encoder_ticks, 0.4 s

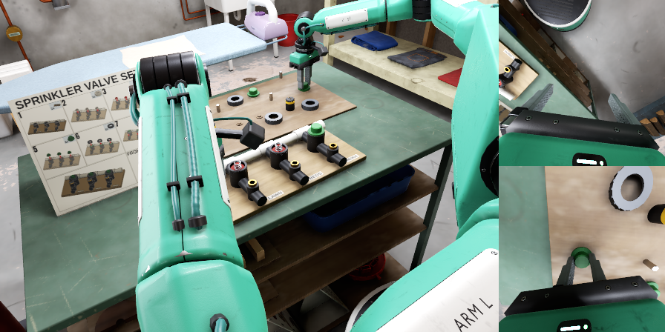R joints 89 72 -100 79 -88 77 -149, 579 -605 33, 2 1 -100, 42 91 1, 29. L joints 103 59 -86 115 103 -101 58, 500 285 240, 0 0 -100, 0 100 0, 110. Torso joints 514. Base. Camera 255 620 629, 34 -72 -61, -93 -37 -8
3056,2871,907,2945,1047,2929,352,29,3222,2719,1070,3360,3218,902,2706,110,514,0,0,2048

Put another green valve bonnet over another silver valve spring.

3085,2880,924,2967,1038,2972,366,19,3222,2719,1070,3360,3218,902,2706,110,514,0,0,2048
